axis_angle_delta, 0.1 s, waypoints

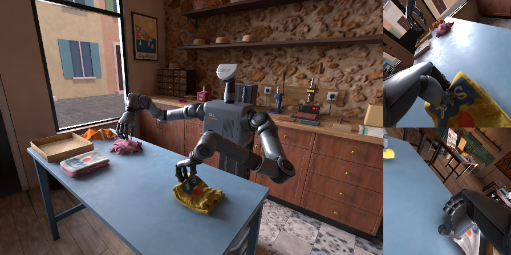R 505 -378 177, 1 1 -100, 94 34 1, 36, tips 17 20 123, 26 73 125, 6 73 125, -15 73 121. L 499 48 66, 0 0 -100, -8 100 0, 2, tips 16 -33 123, 24 -52 125, 6 -50 125, -13 -48 121. Base. Camera 1111 549 562, -75 -59 -30, -62 78 2

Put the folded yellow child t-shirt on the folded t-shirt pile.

right position: 0.0 -0.1 -0.1; thumb: 0.0 0.0 0.0; index: 0.0 0.0 -0.1; middle: 0.0 -0.1 0.0; ring: 0.0 0.0 0.0
left position: -0.4 1.8 3.7; rotation: 0.41 0.89 -0.21 0.4; gripper: 0.0; thumb: 0.5 -3.3 -1.5; index: -0.2 2.3 -1.1; middle: 0.0 1.2 -0.6; ring: 0.0 0.0 0.0
base: 0.1 0.0 0.0
